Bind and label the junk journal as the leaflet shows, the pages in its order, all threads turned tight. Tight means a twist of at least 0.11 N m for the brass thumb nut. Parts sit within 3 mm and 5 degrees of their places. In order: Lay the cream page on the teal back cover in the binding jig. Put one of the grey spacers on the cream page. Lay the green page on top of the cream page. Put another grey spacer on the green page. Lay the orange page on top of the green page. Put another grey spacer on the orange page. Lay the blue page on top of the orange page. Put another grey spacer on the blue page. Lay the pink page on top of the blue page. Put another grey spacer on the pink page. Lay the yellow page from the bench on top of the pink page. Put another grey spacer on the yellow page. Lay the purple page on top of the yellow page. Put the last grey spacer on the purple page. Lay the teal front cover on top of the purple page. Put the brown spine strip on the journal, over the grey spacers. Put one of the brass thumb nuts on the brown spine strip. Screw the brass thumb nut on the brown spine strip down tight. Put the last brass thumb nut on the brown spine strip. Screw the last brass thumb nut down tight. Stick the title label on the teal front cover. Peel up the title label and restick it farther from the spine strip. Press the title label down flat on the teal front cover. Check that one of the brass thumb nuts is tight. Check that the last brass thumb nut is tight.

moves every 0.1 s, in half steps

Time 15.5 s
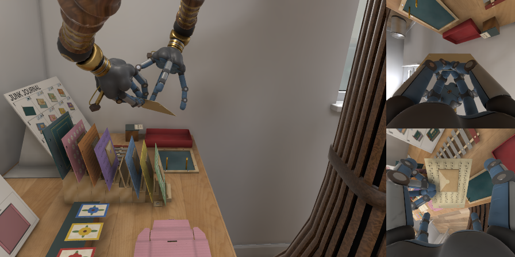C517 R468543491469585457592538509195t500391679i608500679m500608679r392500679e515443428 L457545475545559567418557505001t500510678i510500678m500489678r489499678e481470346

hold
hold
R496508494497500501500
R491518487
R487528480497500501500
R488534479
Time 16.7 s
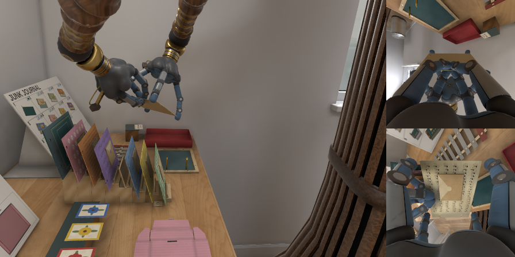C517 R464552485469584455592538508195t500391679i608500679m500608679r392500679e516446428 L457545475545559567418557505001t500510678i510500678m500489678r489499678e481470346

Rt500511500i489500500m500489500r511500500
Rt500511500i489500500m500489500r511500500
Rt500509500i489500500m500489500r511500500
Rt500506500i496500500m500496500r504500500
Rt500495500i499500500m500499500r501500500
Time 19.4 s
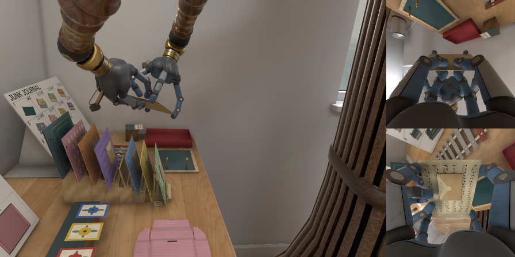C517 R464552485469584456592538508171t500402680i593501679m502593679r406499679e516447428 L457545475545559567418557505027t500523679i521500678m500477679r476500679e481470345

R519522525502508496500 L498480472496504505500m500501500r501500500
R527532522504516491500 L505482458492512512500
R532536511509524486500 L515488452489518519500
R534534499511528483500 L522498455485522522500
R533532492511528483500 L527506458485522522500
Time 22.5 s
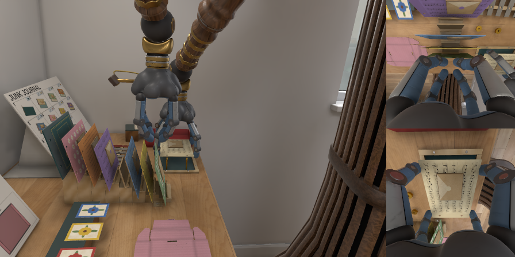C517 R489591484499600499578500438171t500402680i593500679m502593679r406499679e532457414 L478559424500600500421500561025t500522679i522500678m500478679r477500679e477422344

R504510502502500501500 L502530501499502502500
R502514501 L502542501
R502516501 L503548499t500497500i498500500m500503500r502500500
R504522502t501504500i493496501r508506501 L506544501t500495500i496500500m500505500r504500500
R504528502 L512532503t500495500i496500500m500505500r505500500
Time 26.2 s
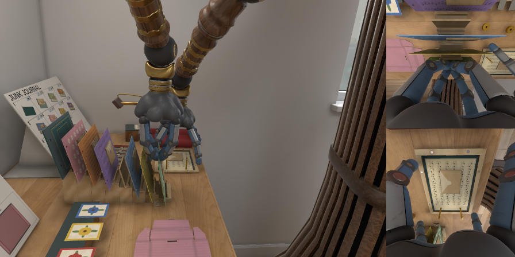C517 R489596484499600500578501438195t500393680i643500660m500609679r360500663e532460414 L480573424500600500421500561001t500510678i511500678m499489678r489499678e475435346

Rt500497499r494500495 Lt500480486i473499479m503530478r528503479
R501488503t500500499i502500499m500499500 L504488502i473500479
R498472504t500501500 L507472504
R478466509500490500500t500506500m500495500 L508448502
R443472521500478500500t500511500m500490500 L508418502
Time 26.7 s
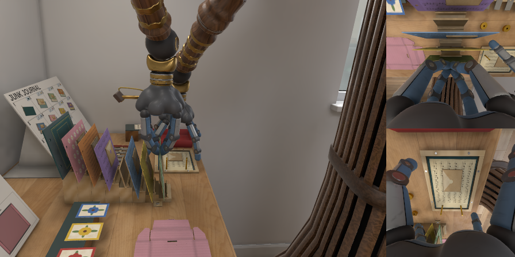C517 R487592485499600500580501440194t500393679i646500657m500607679r354500657e531458414 L481567424500600500421500561001t500510678i511500677m500489678r489499677e476430345

R414480531498470499500t500511500m500488500 L508400497500500500500
R402490537498466499500t500509500m500489500 L507396490499500497500
R398494535500464500500t500506500m500489500 L506404470501500494500
R397494528500466500500t500505500m500489500 L505420440501500489500
R396494521501466503500t500505500m500489500 L503440426502500487500e548462415
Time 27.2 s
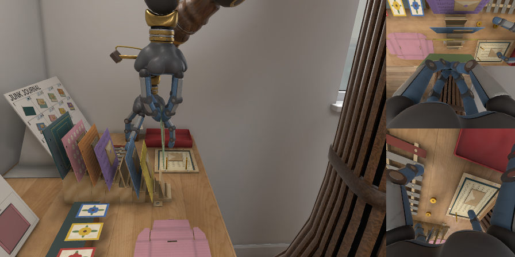C517 R460589493501600500595499469161t500408679i646500657m500588679r354500658e519462428 L482542417503600500421502561001t500510678i511500677m500489678r489499677e483409333

R397494519501466503500t500507500m500489500 L502454432501500489500e546500411
R396496516499466502500t500508500m500491500 L503468448500500491500t499480487i472501480m502530480
R397498514499466502500t500508500m500496500 L504482469499500493500
R407500513498470504500t500508500m500497500 L502490487
R424504510498476504500t500501500m500499500 L501494498499500497500
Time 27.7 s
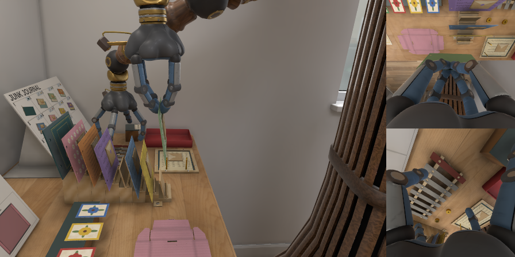C517 R431588497501600500600499500138t500420679i646500657m500577679r354500658e508468448 L482534405510600501421507561000t500510678i511500677m500490678r489500677e492406319

R453510506498484504500i498500502m500493500r502500501
R480516499t500499500i500499500m500499500r500499500
R497514496t500505500r499500499 L505498498
Rt500504500m500499500r499500499
Rt500506500i497500502m500493500r504500504
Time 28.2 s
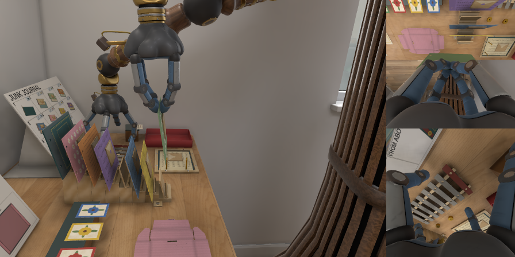C517 R424591498501600500600499508133t500422679i645499659m500575679r354500658e506471455 L482534404510599501422507562000t500510678i511500678m500490678r489500677e492406318

Rt500499500i501501499m500501500r500500499
Rt500501500i503501497r499500499
Ri505500496
Ri505500496
Ri503500497
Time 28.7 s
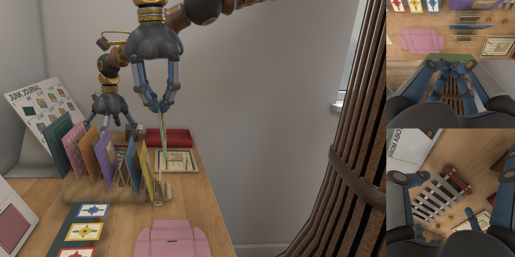C517 R424591498500600500600500507131t500424679i645500658m500575679r354500657e506471455 L482534404511599501422508562000t500510678i511500678m500490678r489500677e492406318

hold
hold
Ri503500497
R503504504
R504516502i504500496 Lt499479486i471500479m503530479r528502481
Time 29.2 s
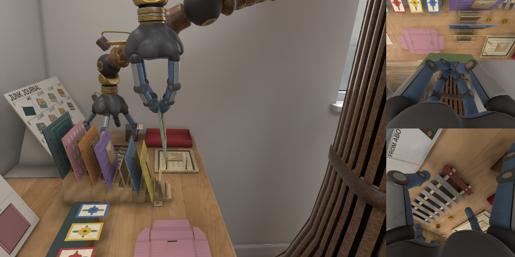C517 R424592498500600500600500507131t500424679i643500660m500575679r354500657e506471455 L482534404510599501422508562000t500510678i511500678m500490678r489500677e492406318

R504528502
R504536500
R504534500500498500500
R504524502
R504510502
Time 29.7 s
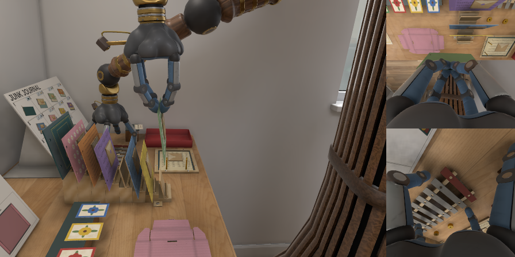C517 R424601498501600500600499508131t500424679i643500660m500575679r354500657e507477460 L482534404510599501422508562001t500510678i511500678m500490678r489500678e492406318

hold
hold
hold
Rt500505500i503500497m500495500
hold
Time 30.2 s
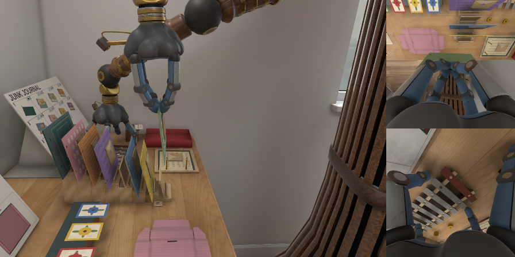C517 R425601497500600500600500508127t500427679i643500661m500573679r354500657e507477460 L482534404510599501422508562001t500510678i511500678m500490678r489500678e492406318

Rt500505500
Rt500501500m500499500
Rt500504499i502500498m500493499r504500503
Rt500502500i504500496m500498500r500500501
Rt500503500i504500497m500496500
Rt500506500i501500499m500493500r504500504
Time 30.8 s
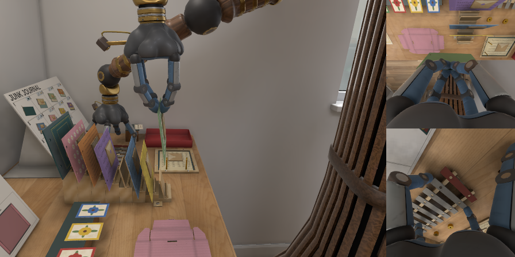C517 R425601497500600500600500508118t500431679i641500662m500569679r356500659e507477460 L482534404510599501422508562001t500510678i511500678m500490678r489500678e492406318

Ri496500503m500492499r508500506
Ri493500506
Rt500504499i492500506m500495499r508500506 Lt499479487r528503480
Rt500503500i496500503m500496500r506500504
Rt500502500i500500499m500497500r503500502
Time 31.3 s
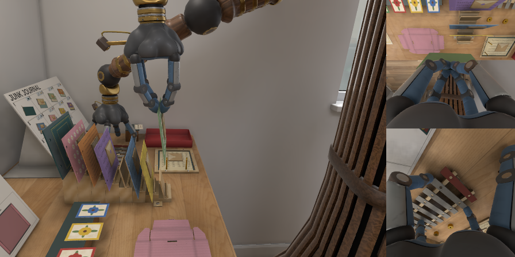C517 R425601497500600500600500508116t500432679i636500666m500568679r365500666e507477460 L482534404510599501422508562001t500510678i511500678m500490678r489500678e492406318

R504490502t500501500i501500499m500498500r498500499
R504476502i503500498r495500497
R513456495i504500497m500498500r494500496
R535436488i504500497r496500497
R554428480r496500497
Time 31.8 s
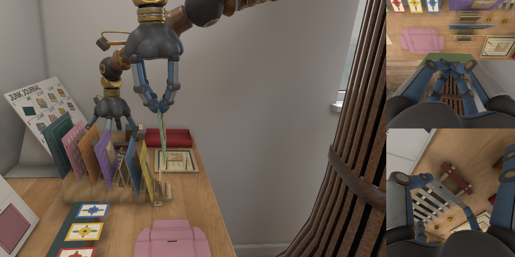C517 R428592496500600500600500508117t500432679i639500663m500568679r361500664e508470451 L482534404511599501422508562000t500510678i511500678m500490678r489500678e492406318

R569430473500498500500
R577434471m500497500r499500499 Lt499479486r528504480
R580440468501498498500
R583450467i499500500
R586462464500498496500r501500500e549472432
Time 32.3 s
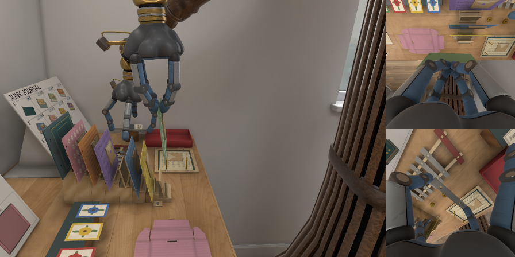C517 R448575488498600500599502510117t500432679i640500662m500568679r359500662e519455427 L482534404511599501422508562000t500510678i511500678m500490678r489500678e492406318

R591480460
R593498454i501500500m500498500
R592514454501498498500r499500500
R587528454501498498500i501500500
R584536456
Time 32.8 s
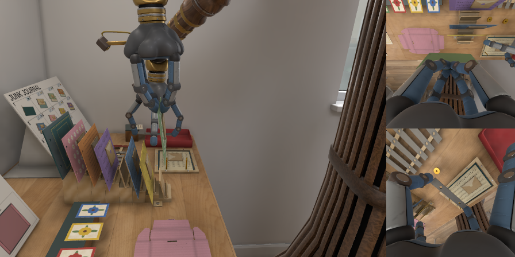C517 R472576476499600500599501511117t500432679i641500662m500569679r359500662e535452410 L482534404511599501422508562000t500510678i511500678m500490678r489500678e492407318

R580540459i502500498
R571536464499498497500m500497500
R559530471i501500499r499500499
R544520479
R529512487
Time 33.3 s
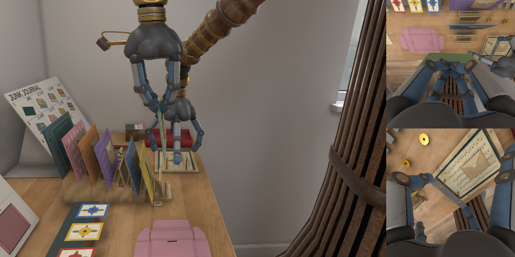C517 R489585466500600500599500512117t500432679i640500663m500568679r359500662e547455402 L482534404510599501422508562000t500510678i511500678m500490678r489500678e492407319

R516506494r501500501
Rm500498500r501500501
R504500500i503500497
Rr499500499
hold
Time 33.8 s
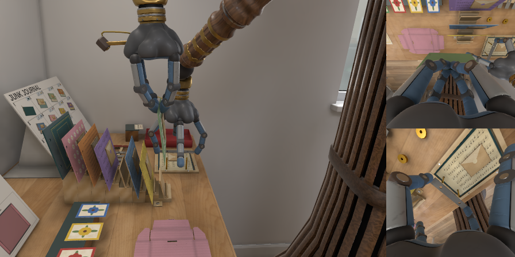C517 R491586465500600500599500512117t500432679i638500664m500569679r359500662e548456401 L482534404511599501422508562000t500510678i511500678m500490678r489500678e492407319

hold
Rr501500500
hold
Rr501500501
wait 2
R501506503502500501500
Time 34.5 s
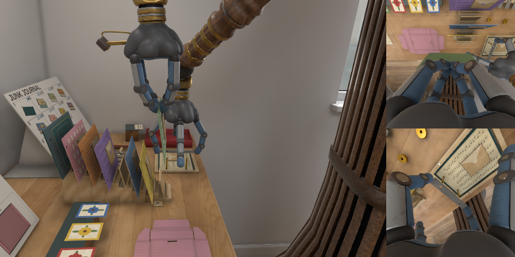C517 R491586465500600500599500512117t500432679i638500665m500569679r360500662e548456401 L482534404510599501422508562000t500510678i511500678m500490678r489500678e492407318

R500516504
R502522505502498501500
R502524505504498502500 Lt499478485m502529479
R503522504
R502520501
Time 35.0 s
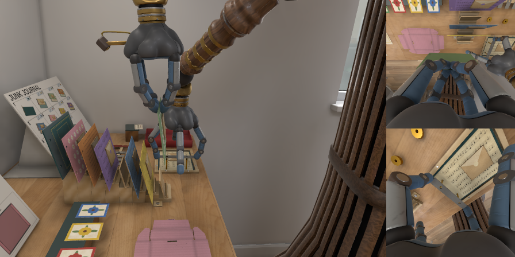C517 R491592466500600502599500513117t500432679i638500665m500569679r360500663e549460402 L482534404510599501422508562000t500510678i511500678m500490678r489500678e492407318

R502528501
R504534502
R504530502
R502520501
R502510501
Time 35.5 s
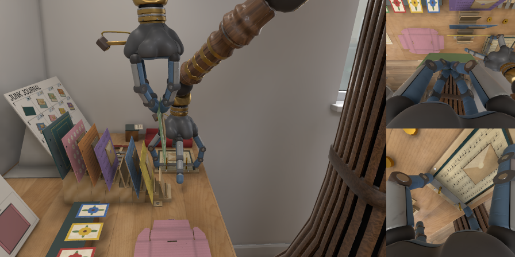C517 R491600466500600502599500513117t500432679i638500665m500569679r360500663e548465404 L482534404510599501422508562000t500510678i511500678m500490678r489500678e492407318

hold
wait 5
Rt500500501i503500497m500500501r501500501
Rt500490503i496500503m500510502r508500506
Rt500474503i486500509m500523503r519500512
Rt500465500i479500511m500537500r521500512
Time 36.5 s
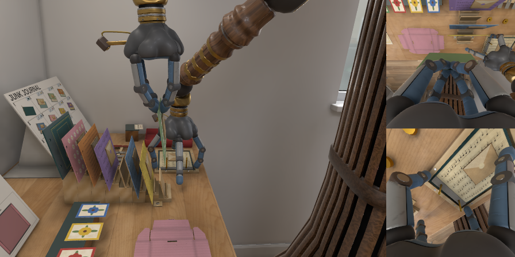C517 R491599466500600502599500513135t500419682i630500671m500574681r368500669e548465404 L482534404510599501422507562000t500510678i511500678m500490678r489500678e492407318

Rt500474498i485500507m500531499r522500510
Rt500486497m500520497
Rt500493498i494500501m500509498r508500503
Li472500479
Rt500496499 Lt500479485i473499479m503528479r527505480
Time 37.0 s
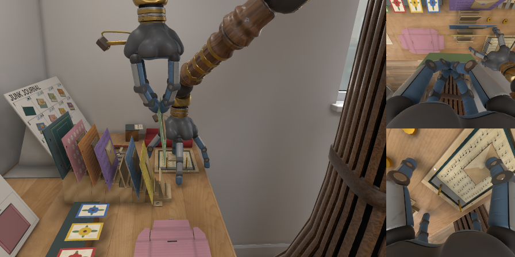C517 R491600466500600502599500513195t500390679i610500679m500609679r390500679e548466404 L482534404510599501422508562000t500510678i511500678m500490678r489500678e492407318

R502494501t500501499i498500500m500500499r502500500 L501500507501498498500i472500479r527506480
R501486503t500502500r501500500 L497502516502494496500
R500472504497500501500 L490504533504490491500
R499456511496500503500 L484506552510484485500
R498446523493500505500 L477510565511480481500
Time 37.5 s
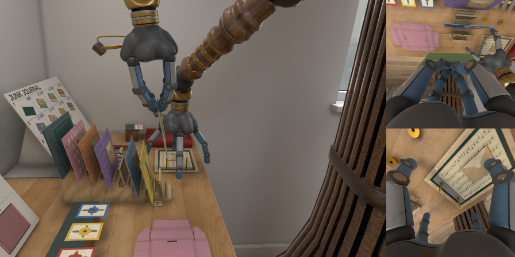C517 R491594467498600501599502513195t500391679i608500679m500609679r391500679e548462403 L479535411517598506417511555000t500510678i511500677m500490678r489500678e489412320

R496444536485498508500 L476512568512478479500
R491442547480498513500 L475512570513476478500
R490442553480498515500 L477510571513476478500
R488444552478498514500 L477510571514476480500
R485442548478498514500 L477510569514476480500
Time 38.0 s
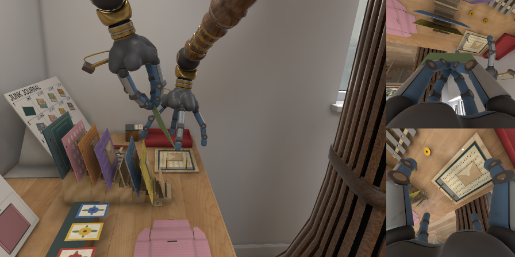C517 R487578478487598484598515514195t500391679i608500679m500609678r391500679e537457409 L472538431534591523411524538000t500510678i511500677m500490678r489500678e483430327

R483440545480498515500 L477512569512476479500
R479440539480498513500 L477512569512476479500
R474440534481500511500 L476512568514476480500
R473438529484500510500 L476512568514476480500
R469438523485498508500 L477512569514474480500
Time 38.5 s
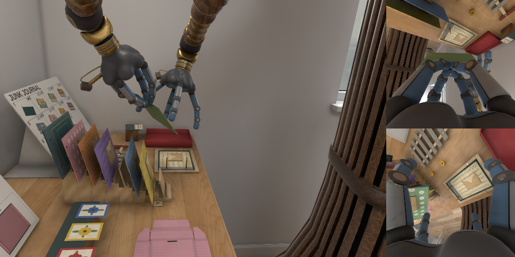C517 R481563487477592469595528511195t500391679i608500679m500609678r391500679e523451420 L466541448544580541410538523000t500510678i511500677m500490678r489500678e480447335

R465440516487498509500 L479512570515474478500
R467444513489498508500 L478512567512476479500
R472450511490500506500 L479512565511478481500
R475458510491500505500 L482508560512480484500
R480466508494500504500 L487508549510482485500
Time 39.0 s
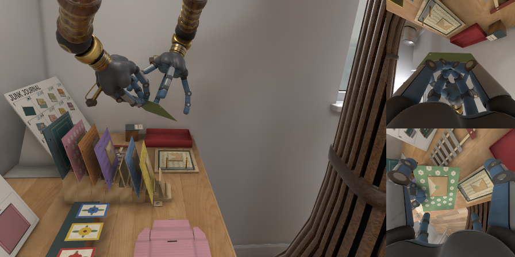C517 R471547490471586459593536509195t500391679i608500679m500609678r391500679e516443427 L459544469548563561417555509000t500510678i511500677m500490678r489500678e480464344

R488476505494500504500 L492506534507486490500
R494484504 L496502522504492495500
L498500513504494497500
R501496503
Lt499478485i472501479m502528480r527505480
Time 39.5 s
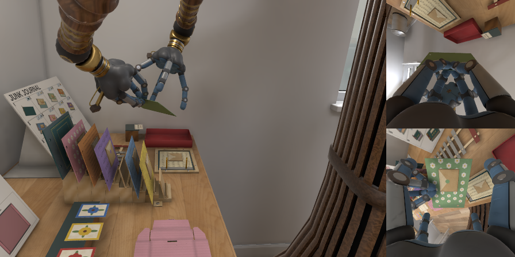C517 R468543491470585457592537508195t500391679i608500679m500609678r391500679e514441429 L457545475547558567420560505000t500510678i511500677m500490678r489500678e481469347

hold
R502500501
L504498502
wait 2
R498508495497500501500
R492520485495500502500
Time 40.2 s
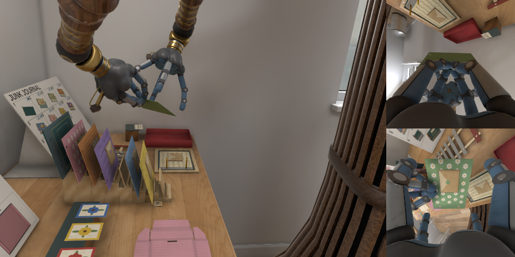C517 R467545489469584456592538508195t500391679i608500679m500609678r391500679e514441429 L457545475547558567420560505000t500510678i511501677m500490678r489500678e481469347

R487532480
R487534480497502501500
R490526484
R498518490
R500508496
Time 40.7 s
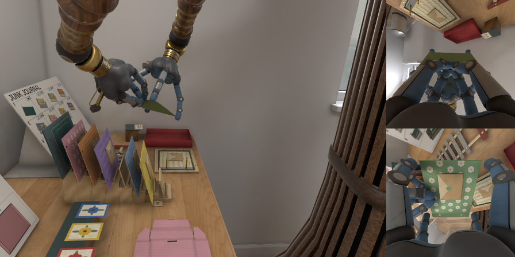C517 R464552485469583454592538507195t500391679i608500679m500609678r391500679e515444429 L457545475547558567420560505000t500510678i511501677m500490678r489500678e481469347

hold
hold
Rt500502500i497500500m500496500r503500500
Rt500508500i492500500m500491500r509500500
Rt500511500i488500500m500487500r512500500
Rt500510500i489500500m500488500r511500500
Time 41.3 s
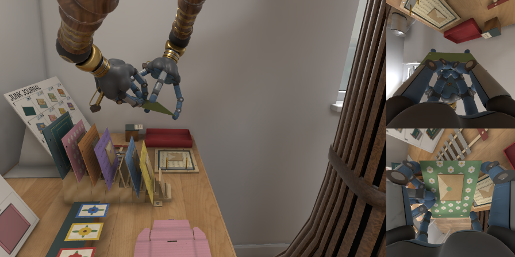C517 R464552485469583454592538507177t500401679i598500679m500598679r402500679e515445429 L457545475547558567420560505000t500510678i511501677m500490678r489500678e481469347

Rt500507500i490500500m500495500r510500500
Ri502500500m500501501r499500500 Lt499478485m503527481r528505480
Rt500497501i496499501m500493502r504501501
Rt500499501i492499502m499488502r508501502
hold
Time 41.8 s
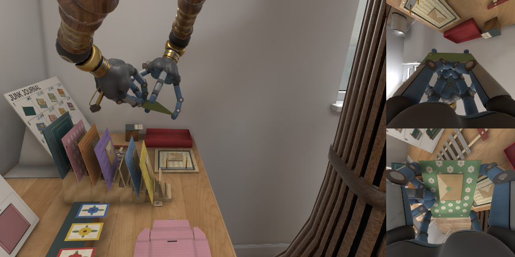C517 R464552485469583454592538507173t500401680i594500680m501594679r405499679e515445429 L457545475547558567420560505000t500510678i511501677m500490678r489500678e481469347

Rt500502501i494500501m499492501
Rm498493501
Ri496499501r506502501
Ri496498500
Rm497493501
hold
Ri496497501
Rm496493501
Lt499483490i478501485m502521487r521503486
Lt500494497i492500496m501507496r508502496
Lt500501500i501500500m500499500r499500500
hold
Lt500501499i501500499m500499499r499500499
Lt500502499i502500499m501498499r498500499
Lt500506500i506500500m501494500r495500500
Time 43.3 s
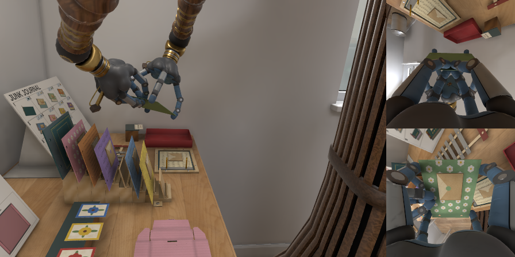C517 R464552485468583454592538507172t500401680i594500680m501593679r406498679e515445429 L457545474547558567420560505008t500514678i514501678m500487678r486500678e481469347

Ri496497501m496494501 Lt500510500i511499500m501491500r490500500
Rr506503501 Li509499501r492500501
Lt500504500i504499501m500495501r495500501
R505500504m496494501 L502496501
R508508515 L497488492
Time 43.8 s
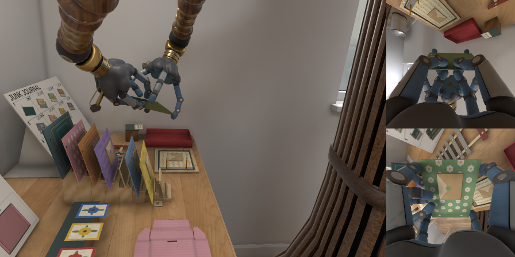C517 R464552485469583454592538507172t500401680i594499680m501593679r406498679e515445429 L457545474547558567420560505025t500523679i522500679m500478679r478500679e481469347

R515516525500502500500 L493478479498502504500
R523528525503512495500 L485474462494508508500
R531536518508520488500 L480474450490516515500
R533536505511526483500 L479482447488520521500
R531532495513528482500 L482490451486522524500
